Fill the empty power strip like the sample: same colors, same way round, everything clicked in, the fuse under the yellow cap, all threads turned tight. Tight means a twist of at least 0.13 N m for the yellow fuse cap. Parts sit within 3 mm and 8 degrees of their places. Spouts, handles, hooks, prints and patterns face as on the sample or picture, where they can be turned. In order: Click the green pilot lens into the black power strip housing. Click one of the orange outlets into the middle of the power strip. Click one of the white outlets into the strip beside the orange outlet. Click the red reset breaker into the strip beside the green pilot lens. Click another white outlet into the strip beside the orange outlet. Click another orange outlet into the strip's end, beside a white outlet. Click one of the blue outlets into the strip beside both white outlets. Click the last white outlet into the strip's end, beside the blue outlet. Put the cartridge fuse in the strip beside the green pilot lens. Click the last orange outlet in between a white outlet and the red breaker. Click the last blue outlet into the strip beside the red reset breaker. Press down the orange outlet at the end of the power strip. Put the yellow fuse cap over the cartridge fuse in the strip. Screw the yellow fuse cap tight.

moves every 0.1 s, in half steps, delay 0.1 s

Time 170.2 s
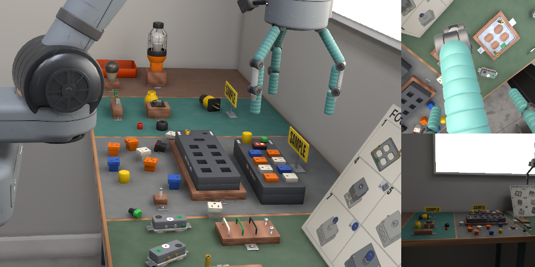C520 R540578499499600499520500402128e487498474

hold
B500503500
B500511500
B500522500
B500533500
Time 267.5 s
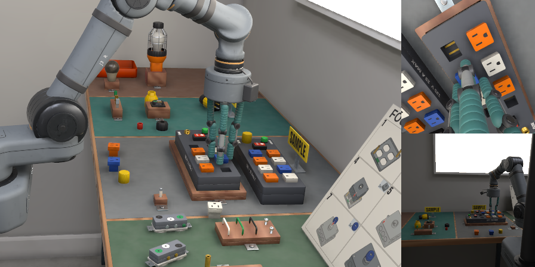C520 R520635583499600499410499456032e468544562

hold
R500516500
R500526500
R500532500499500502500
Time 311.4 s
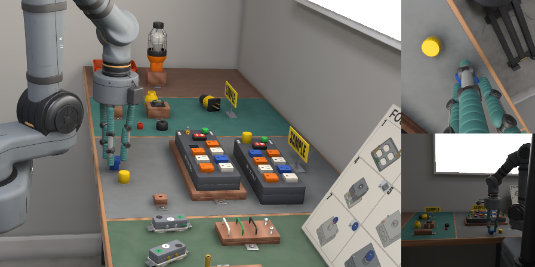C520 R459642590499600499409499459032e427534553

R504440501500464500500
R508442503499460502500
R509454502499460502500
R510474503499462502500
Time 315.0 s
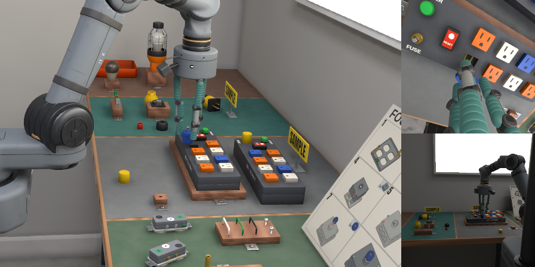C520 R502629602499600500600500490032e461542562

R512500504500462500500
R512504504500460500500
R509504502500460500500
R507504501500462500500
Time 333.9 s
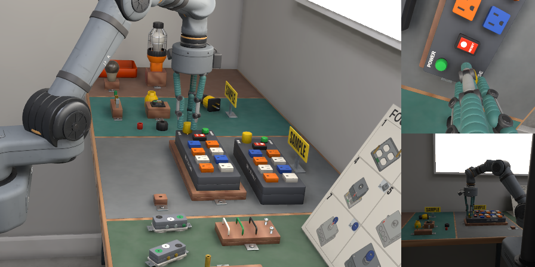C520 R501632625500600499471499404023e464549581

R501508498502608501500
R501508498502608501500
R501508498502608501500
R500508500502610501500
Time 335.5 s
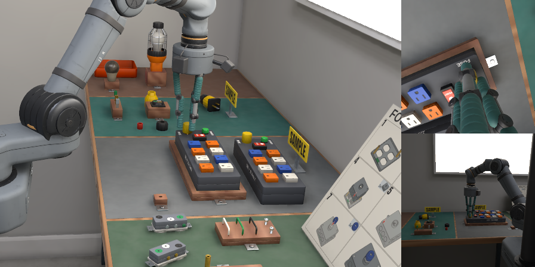C520 R501633625499600499448500585025e461548583

hold
hold
hold
hold
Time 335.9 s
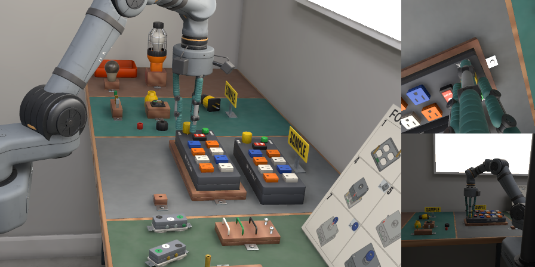C520 R501633625499600499448500585031e461548583

R500500500500456500500
R500500500501412498500
R500502500501394498500
R500500497500394500500
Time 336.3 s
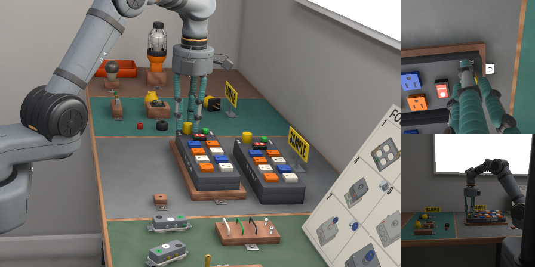C520 R501633625500600500417500556032e461548583

R500500500500392500500
R500500500500392500500
R500500500500394500500
R500500500500394500500
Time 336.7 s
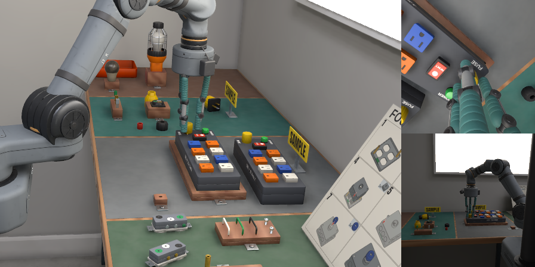C520 R501633625500600500402500479031e462548582

R500500500500394500500
R500500500500392500500
R500500500500392500500
R500500500502394501500
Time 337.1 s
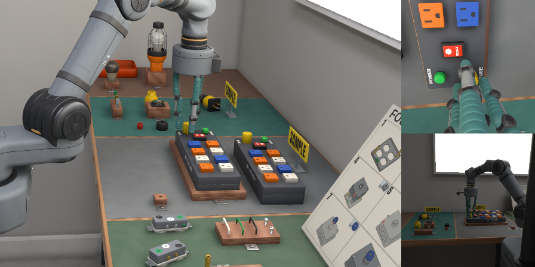C520 R501633625500600499448499415031e463549581

R500500500502394501500
R500500500500394500500
R500502500500392500500
R500502500500392500500
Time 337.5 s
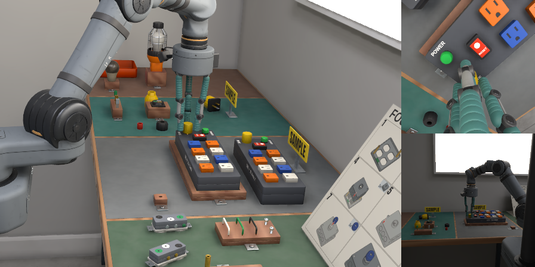C520 R501633625499600500525500403031e464550580

R500500500501394498500
R500500500501394498500
R500500500500392500500
R500500500500392500500
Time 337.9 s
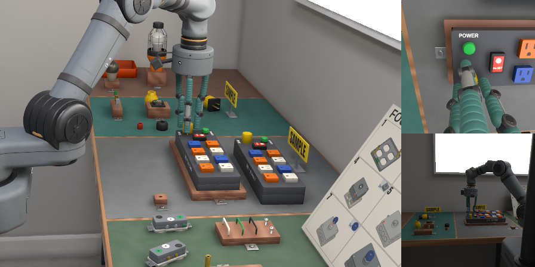C520 R501633625500600500587500451031e464550579

R500500500500392500500
R500500500500394500500
R500500500500394500500
R500500500500392500500
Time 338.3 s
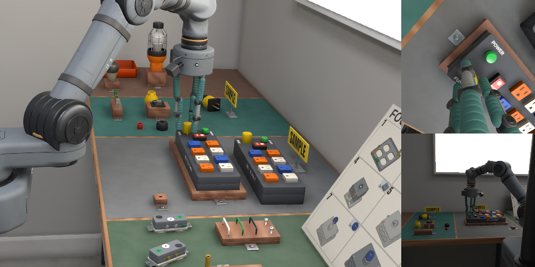C520 R501633625499600500596501529031e465551579

R500500500500394500500
R500500500501394498500
R500500500501392498500
R500500500500392500500
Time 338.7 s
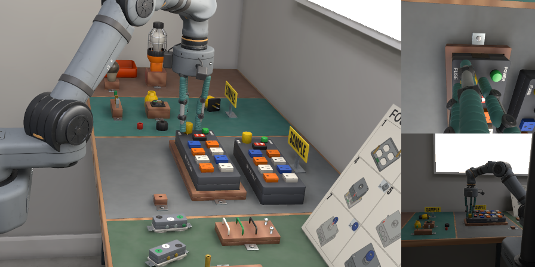C520 R501633625499600500545500589031e466551578

R500500500498394499500
R500500500501402498500
R500500500500438500500
R501500498500476500500
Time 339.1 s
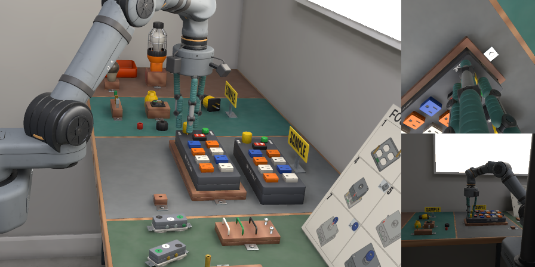C520 R501633625499600500473500596032e466552578

hold
R500500500500502500468
hold
hold
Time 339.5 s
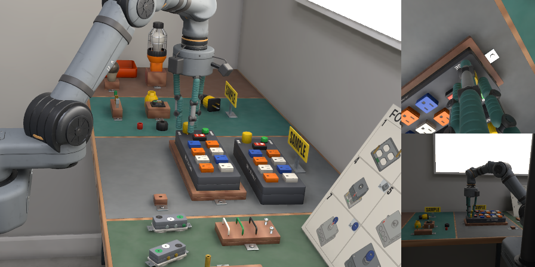C520 R501633625499600500469500595029e466552578

hold
hold
hold
hold
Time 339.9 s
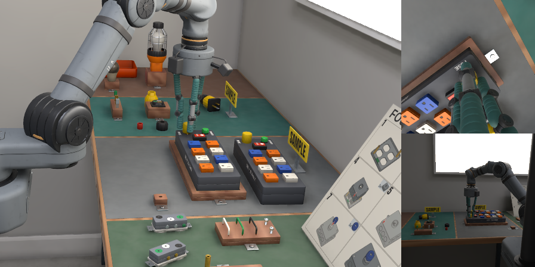C520 R501633625499600500470500595024e466552578

hold
R502500501500502500500
R502502501500514500500
R502502501500534500500
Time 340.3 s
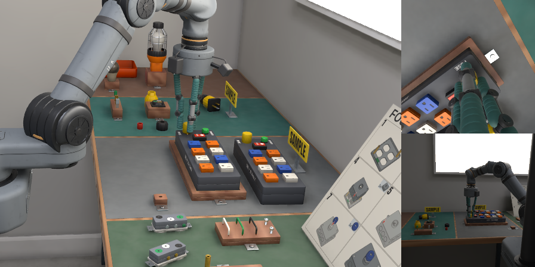C520 R501633625499600500471500596024e466552578

R502504501500564500500
R502504501500590500500
R502504501500604500500
R502502501500606500500e502504497
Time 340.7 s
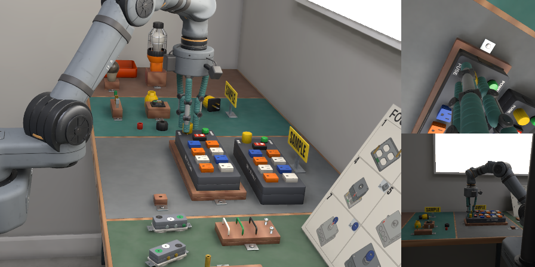C520 R501633625499600500524500597024e466551578

R502502501499606502500
R502502501499606502500
R502502501499606502500
R502502501499604502500
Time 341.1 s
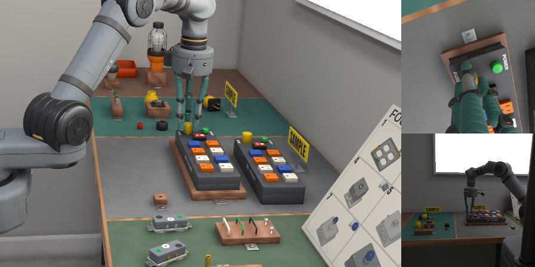C520 R501633625500600500586500551024e466552578

R502502501499604502500
R502502501500606500500
R500502500502606501500
R503502500500606503500
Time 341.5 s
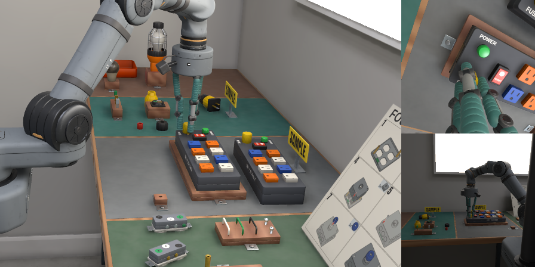C520 R501633625500600500597500476024e465551579

R502502501500606503500
R502502501502606501500
R500502500502604501500
R502502501502604501500
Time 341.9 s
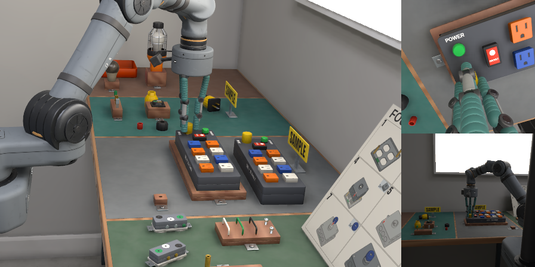C520 R501634625500600500551500414024e465550579

R502502501502604501500
R502502501502606501500
R502502501502604501500
R502502501502604501500
